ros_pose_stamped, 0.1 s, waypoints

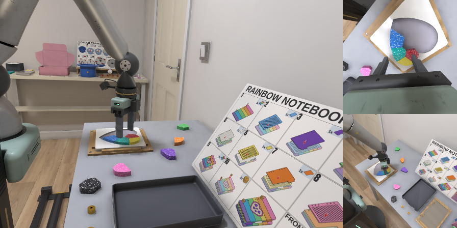R 25 -385 63, 0 1 -100, 83 -56 0, 65. Base. Camera -684 -317 349, 91 -29 -29, -28 -96 8
pose: {position: {x: 0.0247, y: -0.3851, z: 0.0627}, orientation: {x: -0.882, y: -0.470, z: -0.001, w: 0.003}}
gripper: {position: 0.0650}
base: {forward: 0.0000, left: 0.0000, turn_left: 0.000}

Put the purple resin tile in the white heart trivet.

pose: {position: {x: -0.0095, y: -0.4405, z: 0.0633}, orientation: {x: -0.844, y: -0.537, z: 0.001, w: 0.000}}
gripper: {position: 0.0796}
base: {forward: 0.0000, left: 0.0002, turn_left: 0.000}
